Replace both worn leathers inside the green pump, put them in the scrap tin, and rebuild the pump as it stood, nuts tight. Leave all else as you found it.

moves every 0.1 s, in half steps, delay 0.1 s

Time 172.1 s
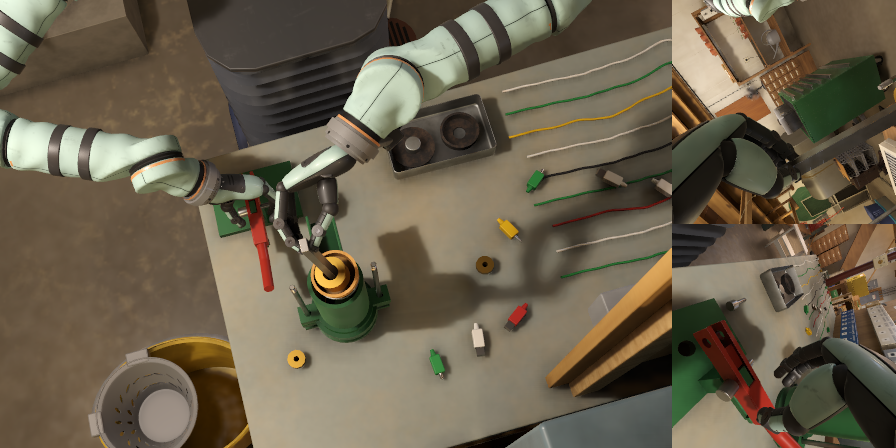C571 R440803352509594467597500526035t513516604i520563605m505563605e345747375 L469735320499534406600500499000t513467603i520453606m505455605e553717401

L498512503498496499500
L499514504
L501510506
L501506506
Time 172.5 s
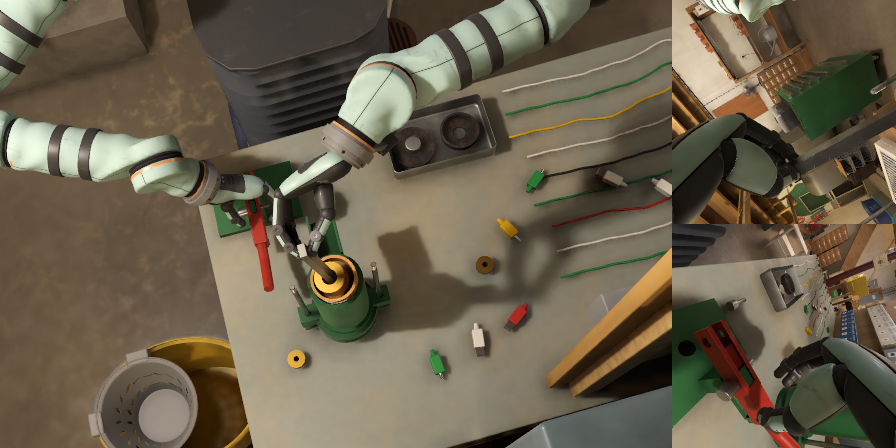C571 R440803352509594467597500526035t513516604i520563605m505563605e345747375 L468739320500534406600500500000t513467603i520453606m505455605e553722400

L499502504
L500500503
hold
L501496506
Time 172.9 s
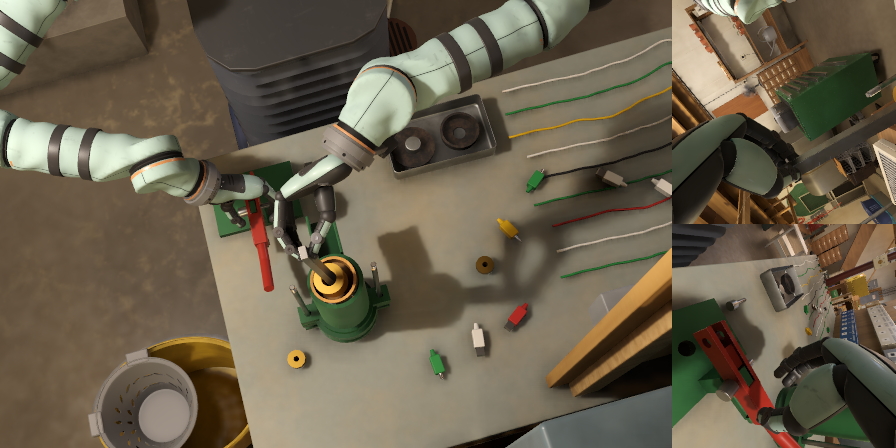C571 R440803352509594467597500526035t513516604i520563605m505563605e345747375 L468740320500534406600500500000t513467603i520453606m505455605e553723400

Lt503463475i492530481m498523482
hold
L502496504
L504510505
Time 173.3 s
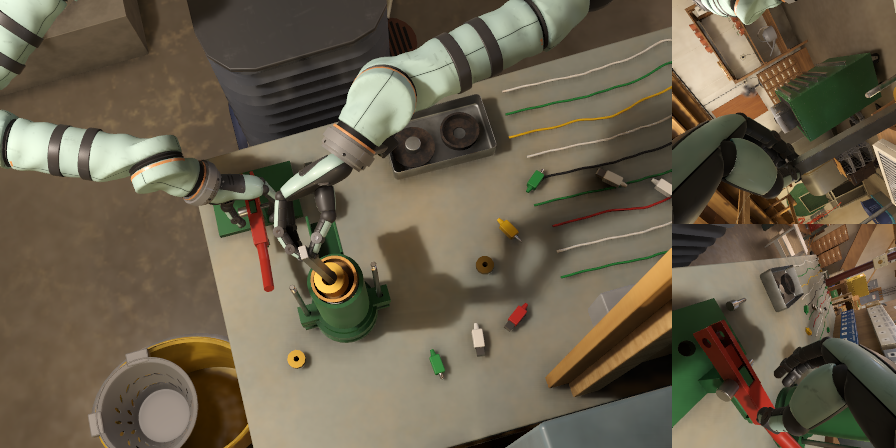C571 R440803352509594467597500526035t513516604i520563605m505563605e345747375 L468740320500534406600500500000t513467603i520453606m505455605e553723400

L507528507
L510542510
L512552511
L512558511
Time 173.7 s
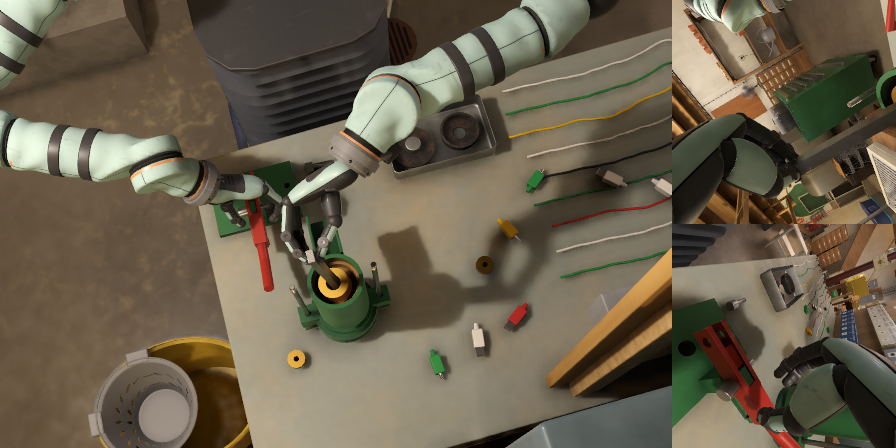C571 R440803352509594467597500526035t513516604i520563605m505563605e345747375 L470752321500533406600500500001t513467603i520453606m505455605e554732401

L512556511
L510548510t502463476
L509540509
L505530506
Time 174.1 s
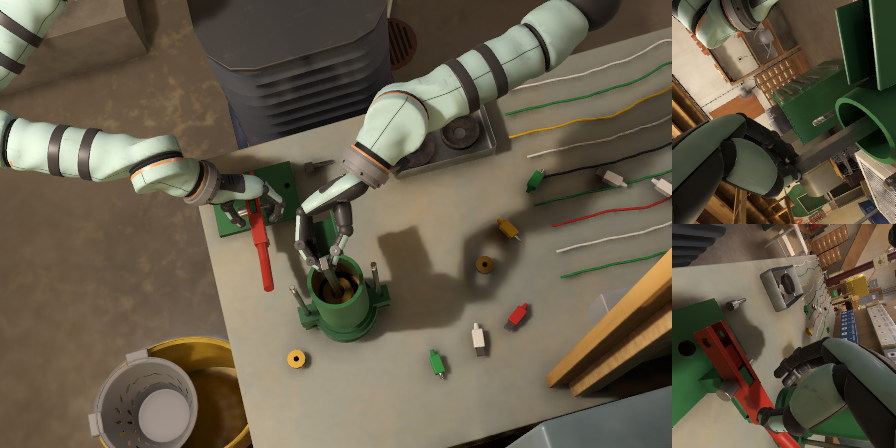C571 R440803352509594467597500526035t513516604i520563605m505563605e345747375 L472762322500533406600501500001t514468603i520453606m505455605e556742404

L502520504
L501508506
hold
Lt502462474m498521483
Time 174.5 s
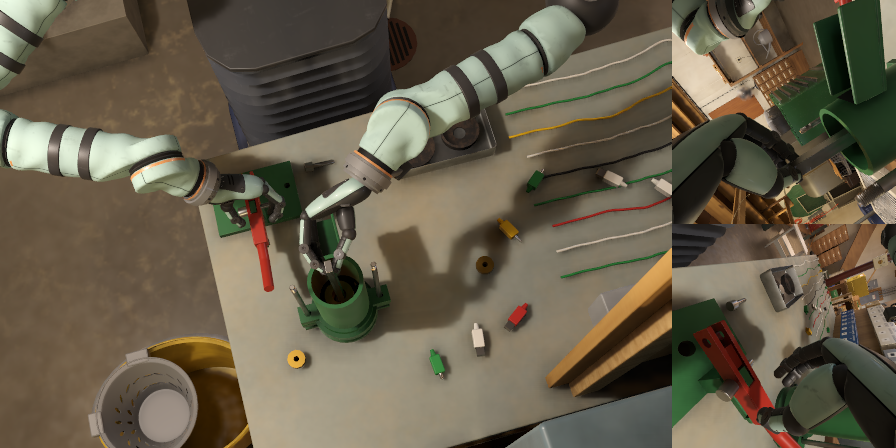C571 R440803353509594467597500526035t513516604i520563605m505563605e345747375 L472765322500533406600500501001t513468604i520453606m505456605e556744404

hold
L502500501t500469483i494523488m499517489
Lt499489496i498508497m500506497
Lt500501500i500499500m500499500
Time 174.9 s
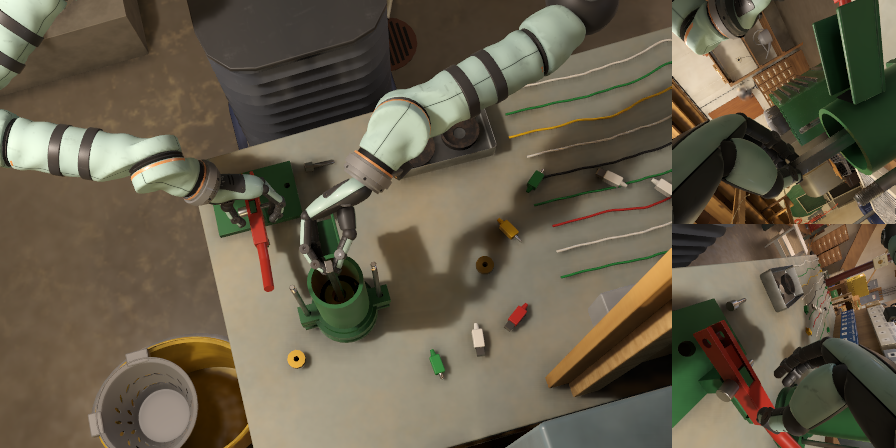C571 R440803353509594467597500526035t513516604i520563605m505563605e345747375 L473765322500533406600500501002t513469604i520453606m505456605e556744404

Lt500501500i500499500
L499498502t500501500i500498500m500497500
Lt500501500i500498500m500497500
Lt500505500i500494499m500493500
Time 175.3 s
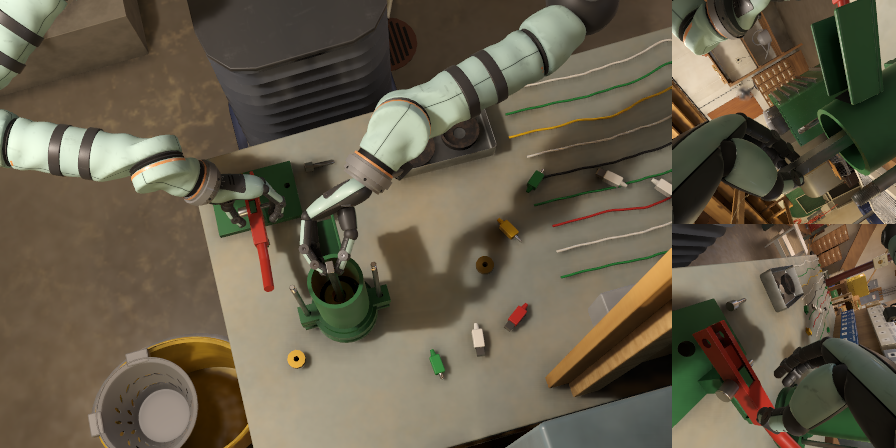C571 R440803353509594467597500526035t513516604i520563605m505563605e345747375 L473765322501534406600500501007t513472604i520451606m505453605e556744404

Lt500506500m500493500
Lt500506500
Lt500502500i500498500
L501494506t500499500
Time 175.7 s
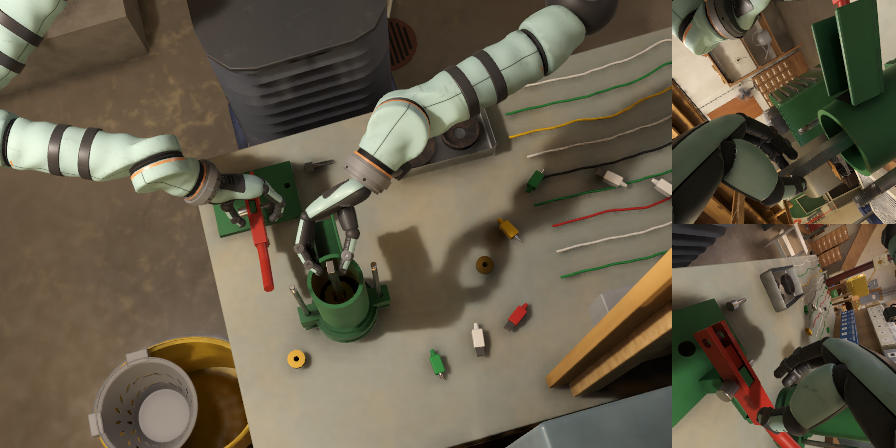C571 R440803353509594467597500526035t513516604i520563605m505563605e345747375 L472765322500534406600500500019t513477604i520445605m505446605e555744404

L499482522
L500470542t500502500i500497500m500496500
L502464563507498500500t500508501i500492500m500491501
L503466583518496503500
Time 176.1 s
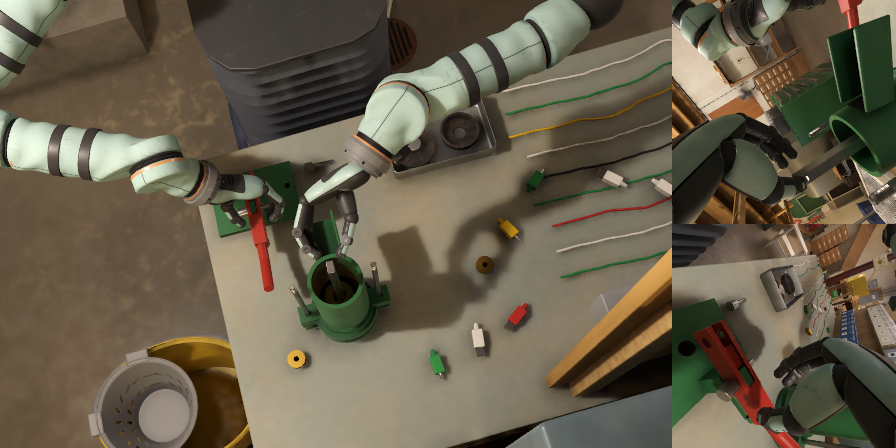C571 R440803353509594467597500526035t513516604i520563605m505563605e345747375 L473760330501536407600500501023t513478604i520443605m505443605e559741406

L499482602534492504500t500506500m500494500
L495500614549488507500e513446509
L487516616556488508500
L476532610557488506500t500501500
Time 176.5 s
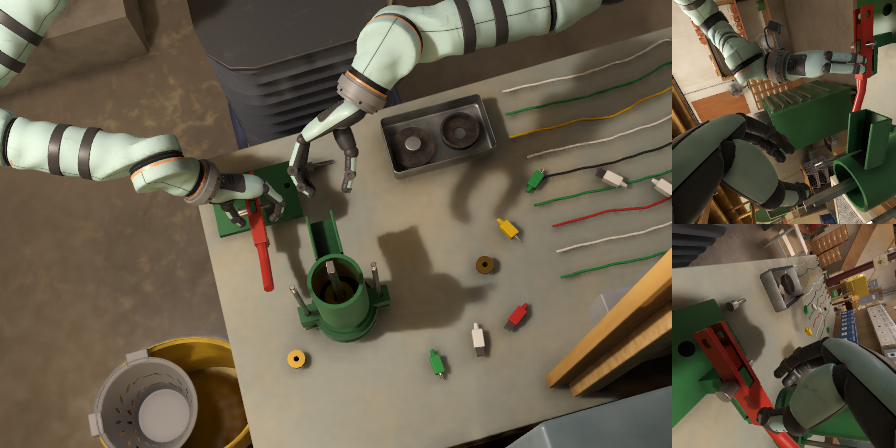C571 R440803353509594467597500526035t513516604i520563605m505563605e345747375 L472761354505563422600503509034t513484604i520437605m505437605e563732409

L460546599558488504500
L445556586557488506500
L431562564553488505500
L421568542545490505500
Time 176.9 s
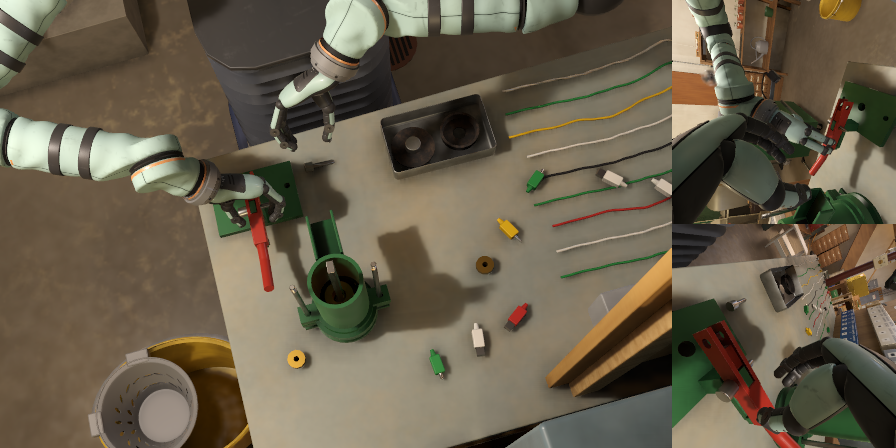C571 R440803353508594467597500526035t513516604i520563605m505563605e345747375 L458776374508591458598501520035t513485605i520437605m505437605e553733400

L414572518528494502500
L411574501510498502500
L419576487
L432576479
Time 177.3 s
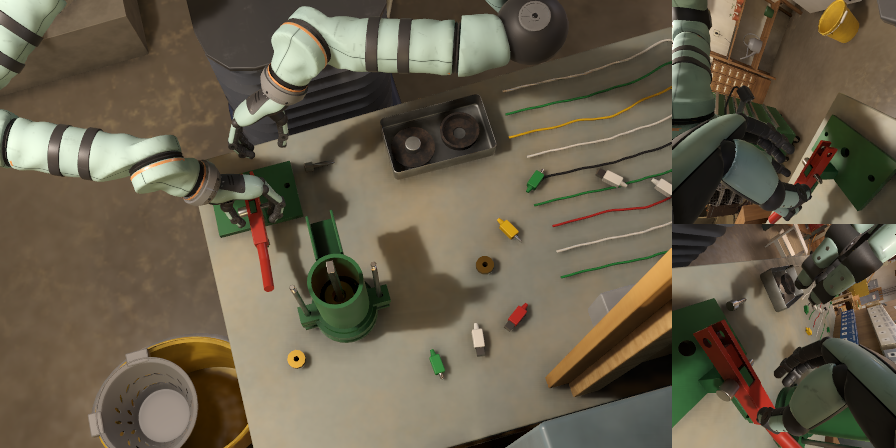C571 R440803352509594467597500526035t513516604i520563605m505563605e345747375 L442791374508594467597499522035t513485605i520437605m505437605e534745392

L457564482
L478546489
L493524495
hold
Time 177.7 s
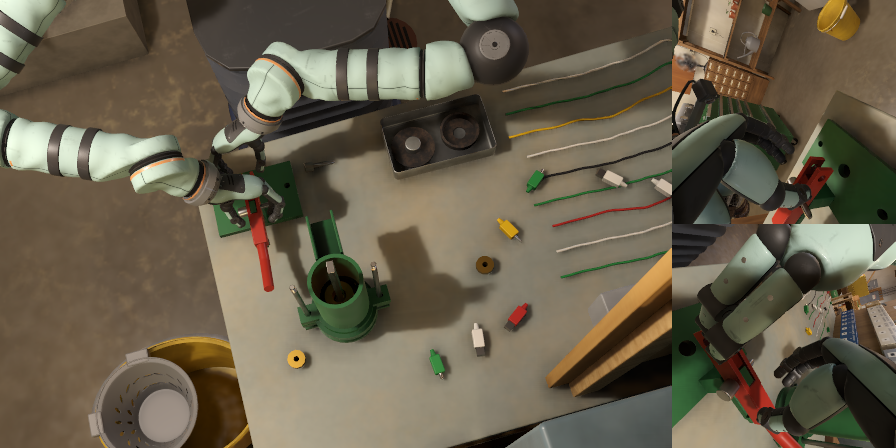C571 R440803353509594467597500526035t513516604i520563605m505563605e345747375 L435802371508594467598500522035t513485605i520437605m505437605e527754392

hold
hold
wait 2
L500498500
R500496503
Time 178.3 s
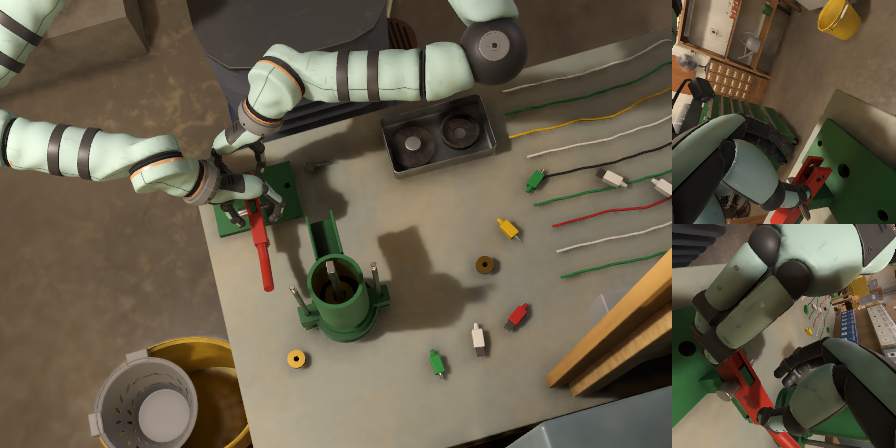C571 R440803353509594467597500526035t513516604i520563605m505563605e345747375 L435802371507594467598500522035t513485605i520437605m505437605e528754392

L502496501
hold
hold
R499514502499504502500 L502514504
R497530500499508502500t500502500i500497500m500497500 L502532504501500498500t500497500i500503500m500502500
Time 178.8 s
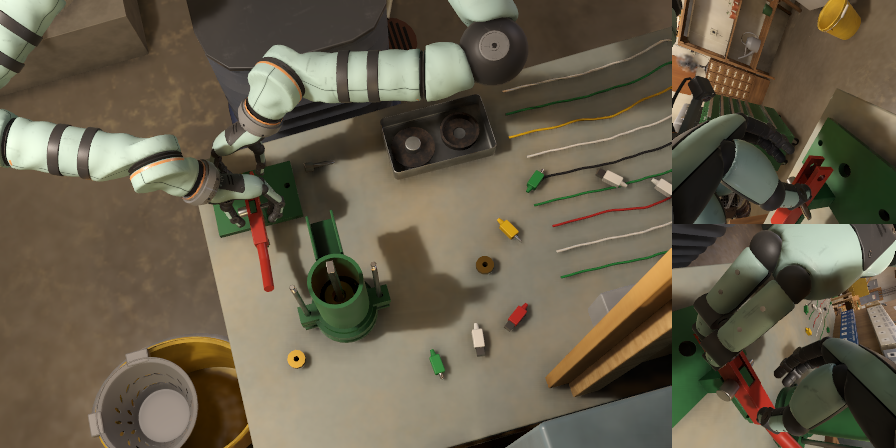C571 R440805352508594467597501525035t513516604i520563605m505563605e345748375 L435804371507594467598500522035t513485605i520437605m505437605e528755393

R499532502t500505500i500495500m500495500 L500534503t500494500i500506500m500504500
R500528503i500495500m500495500 L500528503m500504500
R500518503i500494500m500495500 L503516502t500495500i500506500m500504500
Rt500503500i500494500m500495500 L503504502t500495500i500506500m500504500
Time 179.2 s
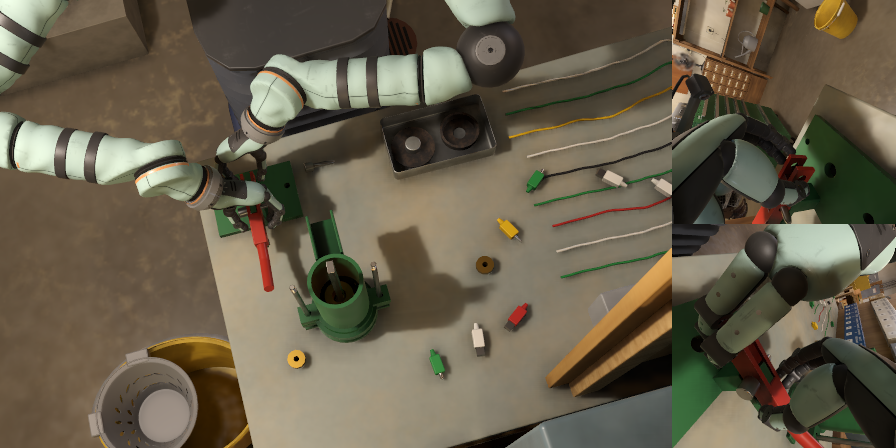C571 R439811352507594467597501523026t513520604i520559605m505559605e346752376 L435810371508594467598499522026t513480605i520443606m505440605e527759394

Rt500503501i500494500m500495500 Lt500496500i500506500m500504500
R500498503i500494500m500495500 L500498503t500496500i500501500m500504500
Rt500504500i500499500m500495500 Lt500496500m500504500
Rt500501499i500498499m500499499 Lt500500499m500504500
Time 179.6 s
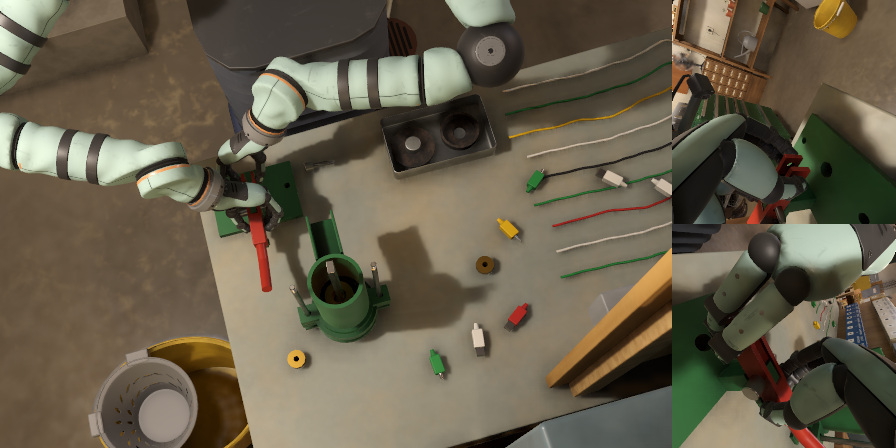C571 R439811352507594467597501523019t513522605i520553606m505553606e346752376 L435811371508594467598499522018t512476605i521446606m505445605e527759394

Rt502522492i498488495m499490495 Lt500499499i499502499m501500500
Rt505540478i496477490m499481489 Lt502478492i498513496m500509496
Rt508549463i495471484m498474483 Lt506459478i496523491m499519490
Rt508548464m499475484 Lt509451462i495529485m498525484
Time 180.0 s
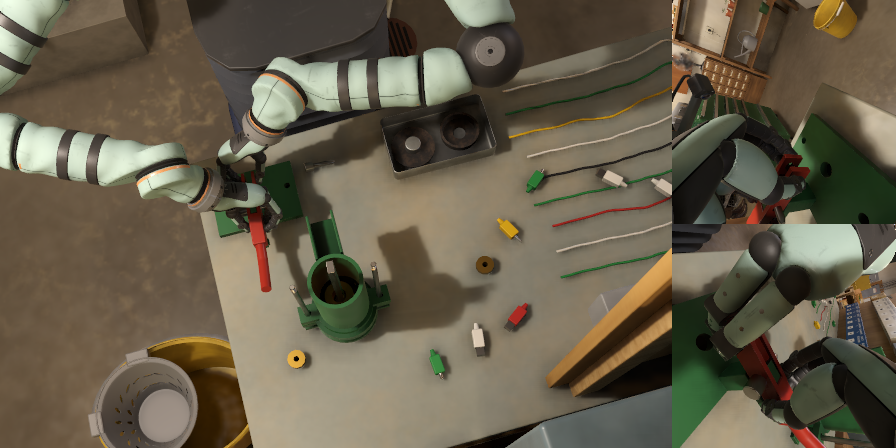C571 R439812352507594467597501523014t513525604i521552605m504551604e346752376 L435811371508594467598499522012t513472604i522448605m506447605e527759394

Lt509454464
Ri494471485 Lt509454464i492529484m497526484
Lt509456466
Lt508460472i495528486m498524486
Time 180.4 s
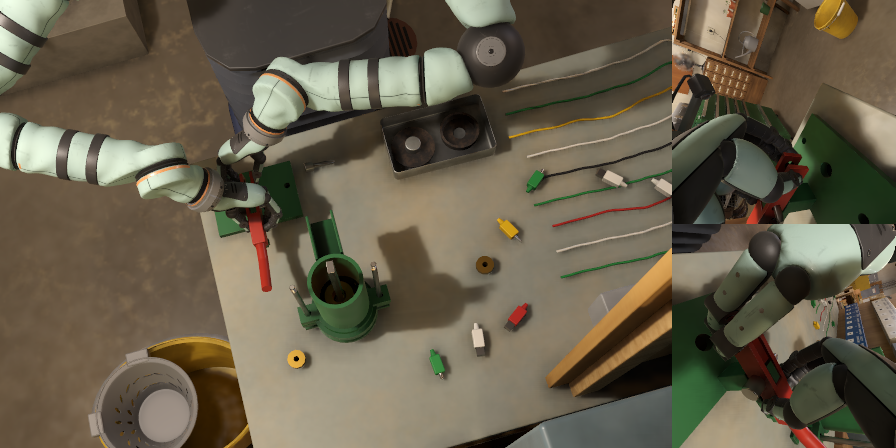C571 R439811352507594467597501523014t514525604i520551605m505551604e346752376 L435811371507594467598500522011t512470603i521447606m506447605e527759395

Lt506464478i495525488m498521488
Lt506466480i496523489m498520489
hold
Lt506464478i495525488m497521488
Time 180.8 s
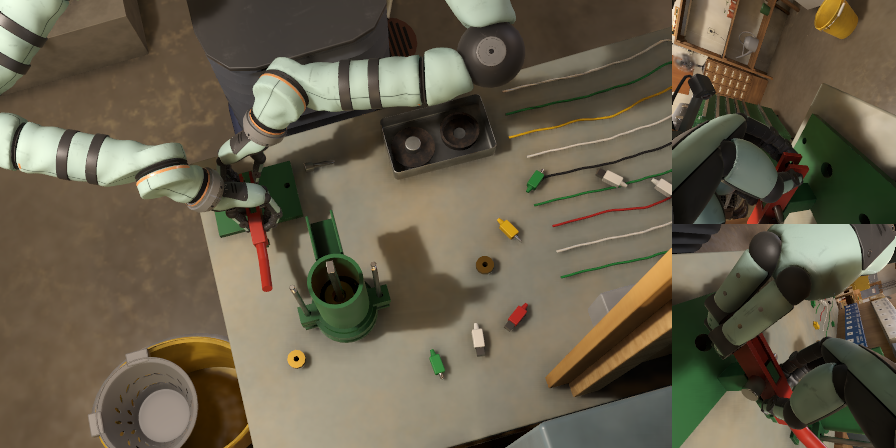C571 R439811352507594467597500523014t514525604i520551605m505551604e346752376 L435811371507594467598500522011t513470603i519447606m508446605e527759395

Lt507460473i496527486m496524486
R500494503 L500494503t508456466i495531483m496527483
R500480503 L500480503
R500462503 L502462504t508458469i494530484m498526484
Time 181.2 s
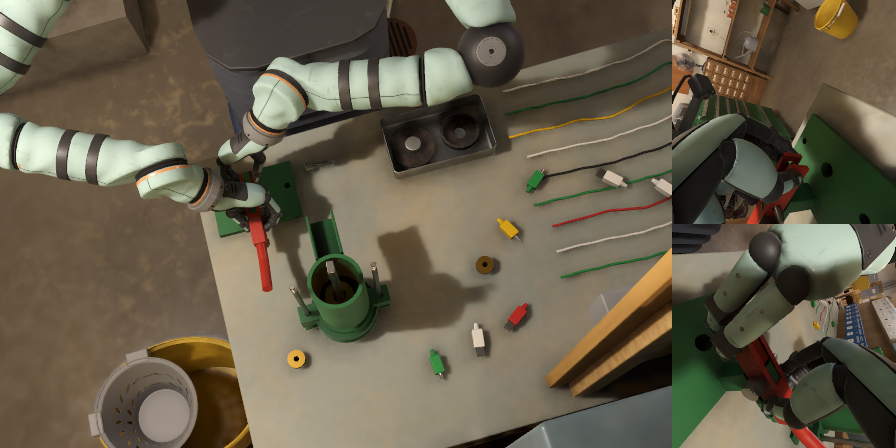C571 R439810352507594467597501523014t514525604i521552605m506551604e345751376 L435809371507594467598500522011t513470603i520447606m505446605e527758394

R505440503 L505440503t507462476i495527487m499523487
R509422504 L508422503t507461474i495527486m499524486
R518402503 L516402502500498500500t508458469i494529484m498526484
R525392496 L526390494t509456466i494531483m499527483
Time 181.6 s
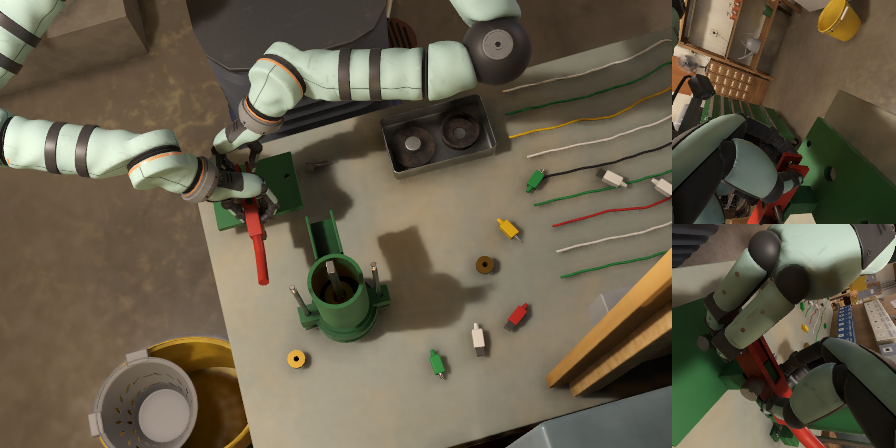C571 R441795352507594467597500523014t514525604i521551605m506551604e345743374 L437794370507594467598500522011t513470603i521447606m505446605e530748391

R534392483500500503500 L534390483m499527482
R541396473 L540394472503498500500
R544402465 L543400464
R544404458500500503500t507548463i494472484m498476486 L544402458
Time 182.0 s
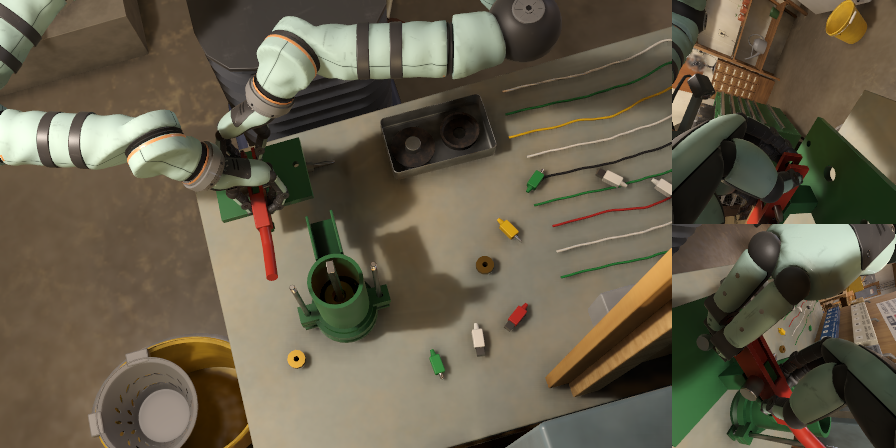C571 R449774346507594468597501523014t514525604i521551605m506551604e353732367 L445773364507595468597501522011t513470603i520447606m505446605e537731391

R545408453 L546406452500498500500
R547412450499500502500 L547410447
R549416444499500502500 L547414443500498500500
R548420439499500502500 L548418439
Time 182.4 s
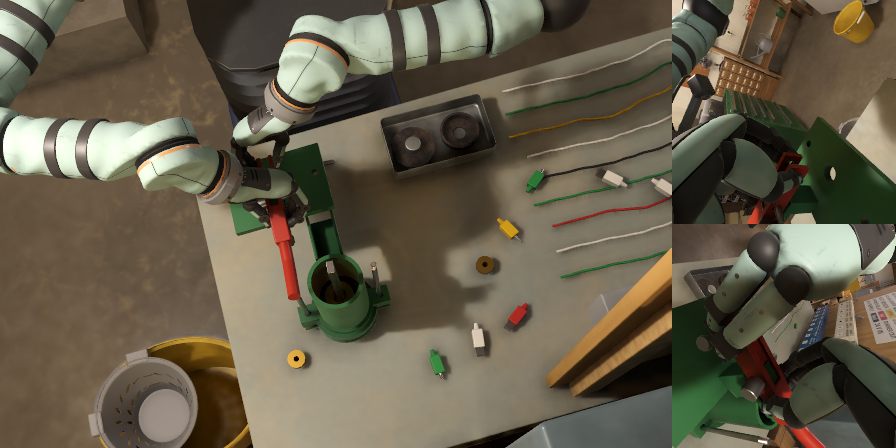C571 R461754332506595469597502524014t514525604i521551605m505551604e366724360 L456753350506595469597502523011t513470603i520447606m505446605e543720394

R549424434499500502500 L549422434500498500500
R548428431499500502500 L549426430502498501500
R549436427499500502500 L551436428
R549446424 L550444425t508457467i494531482
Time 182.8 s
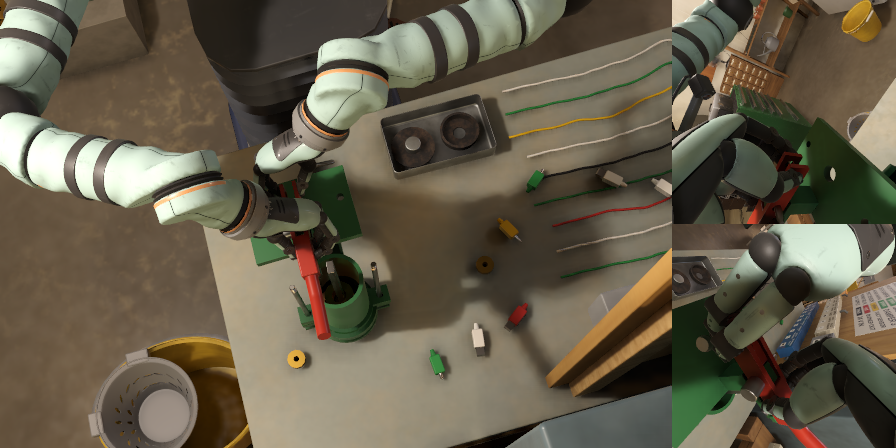C571 R471741315505595471597502525014t514525604i521551605m505551605e384718356 L467739333504595470597503523011t513470603i520447606m505446605e543716395

R544464431 L544462431
R536484442 L535484444498498499500
R521504463498502503500 L521502463
R509516484 L509514484
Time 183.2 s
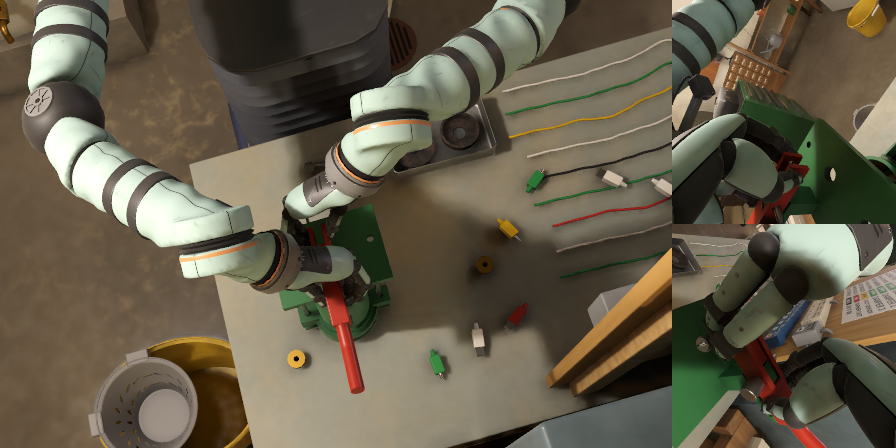C571 R478739303505596471597503525014t514524604i521551605m505551604e402716356 L473738322504595470597503523011t513470603i521447606m505447605e538716393

R500512497 L501510498
hold
R497494508497500500500
hold
